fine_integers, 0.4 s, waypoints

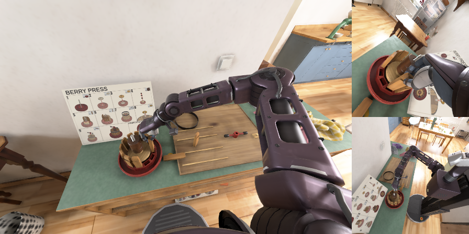R 416 44 957, 1 8 -100, 8 99 8, 5, tips 13 29 104, 20 47 105, 5 48 105, -8 35 47, -18 35 43. Base. Camera 129 -17 1386, 67 -13 -74, -19 -98 0
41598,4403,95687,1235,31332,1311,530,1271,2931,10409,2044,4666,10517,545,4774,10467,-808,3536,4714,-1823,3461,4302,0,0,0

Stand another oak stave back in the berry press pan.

41868,4291,94673,1455,31340,1187,0,1571,4431,9909,1858,3902,10224,474,4216,10214,-908,3636,4714,-1798,3463,4301,0,-7,0
